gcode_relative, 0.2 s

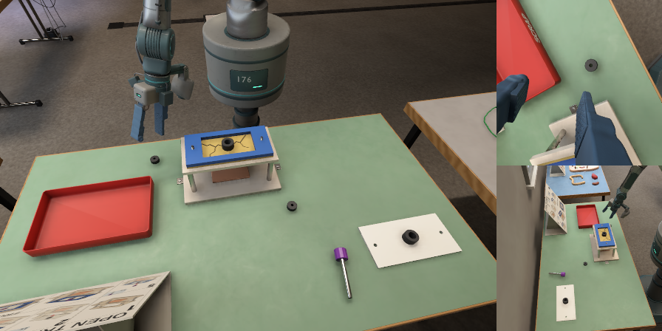R 466 -296 149, 22 -20 -95, -73 61 -30, 62. Base. Camera 1069 -74 695, -64 5 -77, 7 100 1

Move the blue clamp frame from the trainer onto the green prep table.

G91 G1 X16.0 Y28.2 Z23.2 A4.6 B-8.5 C-10.5 S62.4
